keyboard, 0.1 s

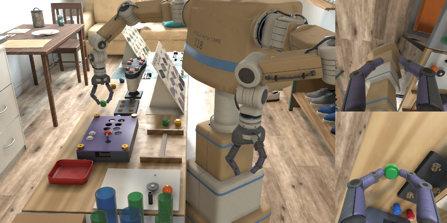R -341 704 1630, 0 100 0, 92 1 40, 29, tips 0 -23 146, 0 23 146. L 213 586 841, 0 100 -1, -99 0 -17, 32, tips 0 24 146, 0 -24 147. Base. Camera 749, -1 43 90, 100 2 0

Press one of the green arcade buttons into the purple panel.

R> d6 r8 s16 x15
